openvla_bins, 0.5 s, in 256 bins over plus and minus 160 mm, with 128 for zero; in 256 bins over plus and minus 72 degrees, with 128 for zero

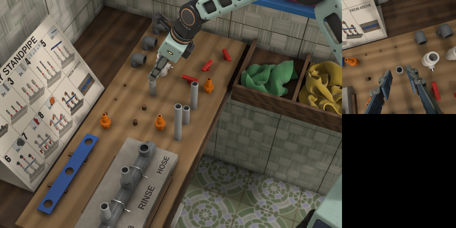R -43 -132 1415, -39 44 81, 38 -72 58, 38. Base. Camera 1156, 0 -63 -78

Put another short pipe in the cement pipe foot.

119 149 160 128 128 128 70 128 128 128
